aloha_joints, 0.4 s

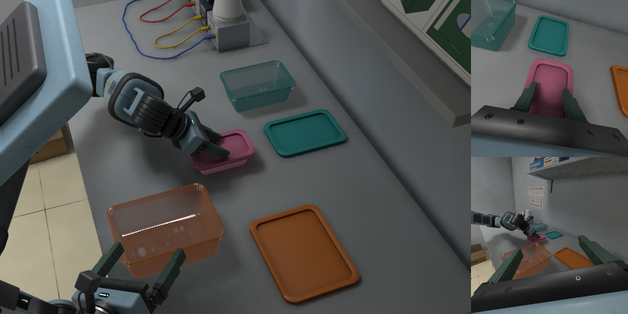R joints 56 29 5 140 -92 70 -28, 424 -139 1065, 40 91 -7, 87 -36 33, 110. L joints 72 57 -43 131 -154 94 71, 533 327 860, 69 24 -69, 33 -94 0, 50. Torso joints 330. Camera 558 -712 1842, 1 71 -70, 100 -1 0
[1.251, 1.000, -0.756, 2.288, -2.693, 1.644, 1.236, 0.46, 0.981, 0.501, 0.092, 2.444, -1.613, 1.217, -0.490, 1.00, 0.330]

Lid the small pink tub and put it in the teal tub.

[1.224, 0.992, -0.770, 2.248, -2.692, 1.613, 1.233, 0.51, 0.988, 0.499, 0.083, 2.437, -1.619, 1.216, -0.489, 1.00, 0.329]
